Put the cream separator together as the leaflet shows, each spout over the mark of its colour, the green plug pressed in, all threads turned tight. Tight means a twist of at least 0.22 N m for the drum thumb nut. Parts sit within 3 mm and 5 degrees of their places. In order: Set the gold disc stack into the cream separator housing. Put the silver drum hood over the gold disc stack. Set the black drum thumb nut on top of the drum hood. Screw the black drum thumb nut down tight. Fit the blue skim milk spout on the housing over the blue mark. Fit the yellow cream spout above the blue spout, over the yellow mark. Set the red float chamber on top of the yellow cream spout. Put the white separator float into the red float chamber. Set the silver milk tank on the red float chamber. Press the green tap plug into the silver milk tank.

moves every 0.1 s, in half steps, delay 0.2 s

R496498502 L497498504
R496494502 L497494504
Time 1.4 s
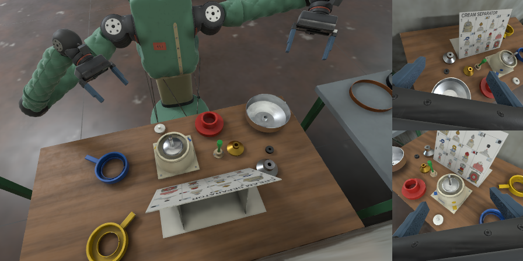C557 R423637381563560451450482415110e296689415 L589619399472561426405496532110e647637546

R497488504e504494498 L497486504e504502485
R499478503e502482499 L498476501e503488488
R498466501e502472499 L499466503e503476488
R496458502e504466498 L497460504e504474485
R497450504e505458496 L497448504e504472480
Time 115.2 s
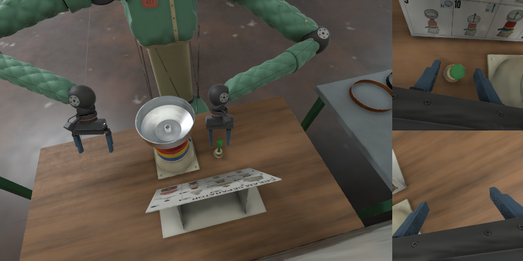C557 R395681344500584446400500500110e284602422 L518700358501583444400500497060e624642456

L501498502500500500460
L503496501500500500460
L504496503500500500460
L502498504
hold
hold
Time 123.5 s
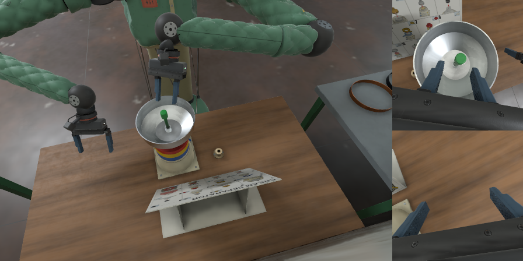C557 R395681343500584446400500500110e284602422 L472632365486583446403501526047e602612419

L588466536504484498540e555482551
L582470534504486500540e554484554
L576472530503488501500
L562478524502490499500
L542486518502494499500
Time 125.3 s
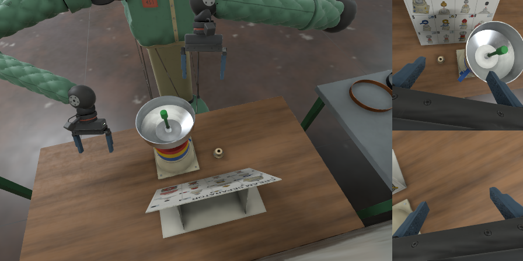C557 R395681343500584446400500500110e284602422 L502621377496585447400500508110e622604438

done
